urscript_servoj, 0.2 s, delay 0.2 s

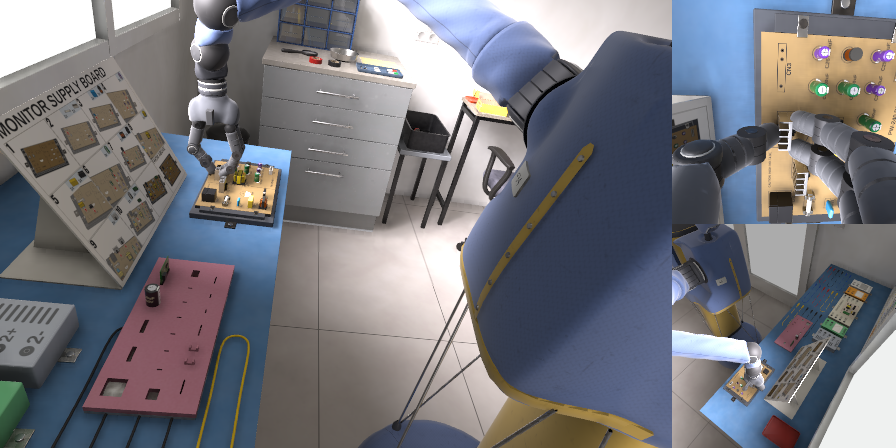R joints 121 43 -130 106 -69 20 -39, 733 -326 52, -8 0 -100, -99 -13 8, 7, tips 0 -15 176, 15 15 178, -15 15 178. Torso joints 577. Camera 427 577 531, 0 -84 -53, -98 -11 17
servoj([2.1041, 0.7458, -2.2689, 1.8479, -1.2091, 0.3451, -0.6861])
rq_move(243)
set_thumb([0.000, -0.015, 0.176])
set_index([0.015, 0.015, 0.178])
set_middle([-0.015, 0.015, 0.178])
set_torso([0.577])

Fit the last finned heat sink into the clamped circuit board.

servoj([2.1332, 0.7397, -2.2665, 1.8498, -1.2242, 0.3718, -0.6839])
rq_move(235)
set_thumb([0.000, -0.018, 0.175])
set_index([0.015, 0.018, 0.177])
set_middle([-0.015, 0.018, 0.177])
set_torso([0.578])
